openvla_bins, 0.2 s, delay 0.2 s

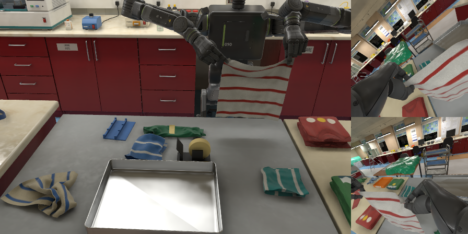R 192 -218 1147, 78 57 24, -4 43 -90, 0, tips 14 39 125, 17 51 126, 6 45 63, -10 43 56, -22 42 51. L 434 -211 1141, 0 95 32, 5 -32 95, 0, tips 16 -41 122, 17 -53 124, 7 -45 63, -10 -43 56, -22 -42 51. Base. Camera 1520, 0 -86 -51

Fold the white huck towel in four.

126 128 128 128 128 127 0 128 128 128 128 128 128 128 128 128 128 128 128 128 128 128 126 128 128 128 128 127 0 128 128 128 128 128 128 128 128 128 128 128 128 128 128 128 128 127 128
